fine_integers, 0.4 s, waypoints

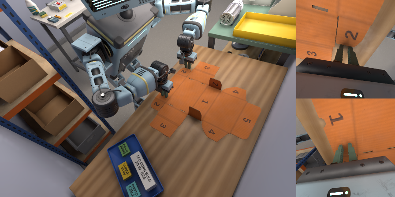R 416 -129 15, 0 0 -100, 100 0 0, 16. L 419 138 13, 0 11 -99, -100 1 0, 15. Base. Camera 827 -565 776, -50 38 -78, 77 60 -20
41645,-12860,1478,22180,22219,76,1584,41879,13805,1306,-21496,21764,1176,1550,0,0,0

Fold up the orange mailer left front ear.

41647,-12844,693,22190,22245,43,1582,41966,13366,2106,-21623,21905,996,1550,-37,16,-1
